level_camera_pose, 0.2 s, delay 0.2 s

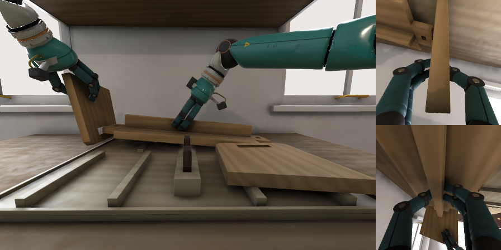R -27 60 475, -58 80 16, -2 18 -98, 13, tips 0 -15 145, 12 16 146, -12 14 146. L -279 -20 442, 13 69 71, -98 19 0, 14, tips 0 16 144, 12 -15 145, -12 -15 146. Base. Head 0 8. Camera 136, 0 14 99, 100 0 0
R493515369442580516498518402013t500500500i500500500m500500500 L430495361513569571402519500014t500500500i500500500m500500500 B500500500 E500500

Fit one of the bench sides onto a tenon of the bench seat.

R493514369442580516498519402000t500521490i500482493m500484494 L431494360513569571402519500000t500480491i500516493m500518492
